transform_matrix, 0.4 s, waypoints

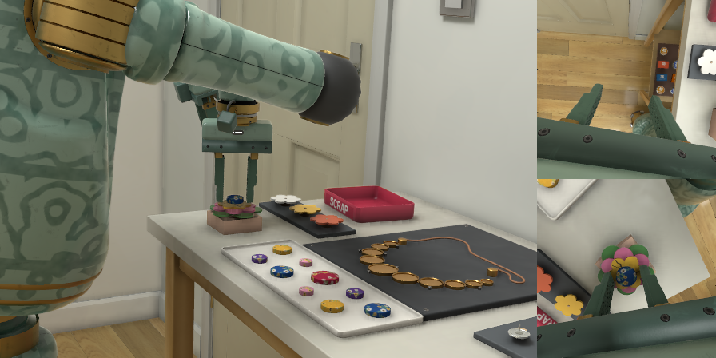R 397 75 57, 0 0 -100, -93 38 0, 38. L 457 316 115, 31 3 -95, -13 -99 -7, 66. Base. Camera -142 -1110 386, 44 87 -23, 90 -44 4
right matrix: -0.377 -0.926 -0.003 0.397 -0.926 0.377 0.004 0.075 -0.003 0.004 -1.000 0.057; gripper: 0.038
left matrix: 0.942 -0.129 0.310 0.457 -0.145 -0.989 0.030 0.316 0.303 -0.073 -0.950 0.115; gripper: 0.066
base: 0.000 0.000 0.000

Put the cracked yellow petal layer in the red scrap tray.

right matrix: -0.190 -0.982 -0.004 0.397 -0.982 0.190 0.003 0.075 -0.002 0.005 -1.000 0.058; gripper: 0.023
